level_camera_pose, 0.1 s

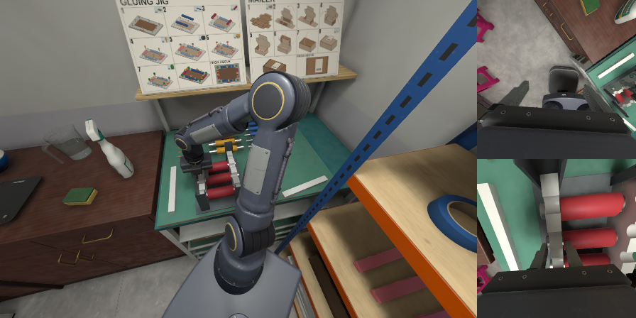R -156 555 381, 0 100 0, 98 0 22, 35. L -489 247 56, 0 100 0, 53 0 85, 110. Base. Head -58 49. Camera 638, 0 75 66, 100 0 0
R461639345500600500598500522035 L378562264500600500553500585110 B500500500 E500500

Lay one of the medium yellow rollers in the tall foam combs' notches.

R461635346 E501499
